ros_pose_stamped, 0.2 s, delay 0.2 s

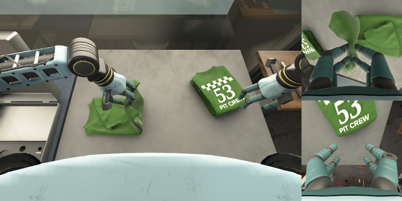R 332 -365 199, 0 1 -100, 0 -100 -1, 64, tips 18 -40 131, 19 39 131, -19 39 131, -19 -40 131. L 351 85 189, 0 -32 -95, -1 95 -32, 3, tips 19 10 129, 19 -8 129, -19 -10 130, -19 8 129. Base. Head 0 64. Camera 115 -2 659, 43 0 -90, 0 -100 0
right_pose: {position: {x: 0.3318, y: -0.3647, z: 0.1994}, orientation: {x: -1.000, y: -0.001, z: 0.000, w: 0.004}}
right_gripper: {position: 0.0636}
right_thumb: {thumb_x: 0.0181, thumb_y: -0.0403, thumb_z: 0.1313}
right_index: {index_x: 0.0186, index_y: 0.0395, index_z: 0.1312}
right_middle: {middle_x: -0.0186, middle_y: 0.0395, middle_z: 0.1310}
right_ring: {ring_x: -0.0186, ring_y: -0.0395, ring_z: 0.1311}
left_pose: {position: {x: 0.3508, y: 0.0851, z: 0.1889}, orientation: {x: -0.005, y: 0.987, z: -0.160, w: 0.001}}
left_gripper: {position: 0.0026}
left_thumb: {thumb_x: 0.0186, thumb_y: 0.0103, thumb_z: 0.1285}
left_index: {index_x: 0.0186, index_y: -0.0085, index_z: 0.1290}
left_middle: {middle_x: -0.0186, middle_y: -0.0099, middle_z: 0.1298}
left_ring: {ring_x: -0.0186, ring_y: 0.0081, ring_z: 0.1286}
base: {forward: 0.0000, left: 0.0000, turn_left: 0.000}
head: {pan: 0.001, tilt: 1.120}

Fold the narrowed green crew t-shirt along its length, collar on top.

right_pose: {position: {x: 0.3315, y: -0.3641, z: 0.1998}, orientation: {x: -1.000, y: -0.001, z: 0.000, w: 0.004}}
right_gripper: {position: 0.0639}
right_thumb: {thumb_x: 0.0182, thumb_y: -0.0404, thumb_z: 0.1313}
right_index: {index_x: 0.0186, index_y: 0.0403, index_z: 0.1312}
right_middle: {middle_x: -0.0186, middle_y: 0.0403, middle_z: 0.1309}
right_ring: {ring_x: -0.0186, ring_y: -0.0403, ring_z: 0.1311}
left_pose: {position: {x: 0.3506, y: 0.1197, z: 0.1815}, orientation: {x: -0.003, y: 0.979, z: -0.203, w: 0.000}}
left_gripper: {position: 0.0000}
left_thumb: {thumb_x: 0.0185, thumb_y: -0.0152, thumb_z: 0.1129}
left_index: {index_x: 0.0186, index_y: 0.0283, index_z: 0.0993}
left_middle: {middle_x: -0.0186, middle_y: 0.0296, middle_z: 0.0983}
left_ring: {ring_x: -0.0186, ring_y: -0.0287, ring_z: 0.0991}
base: {forward: 0.0000, left: 0.0001, turn_left: 0.000}
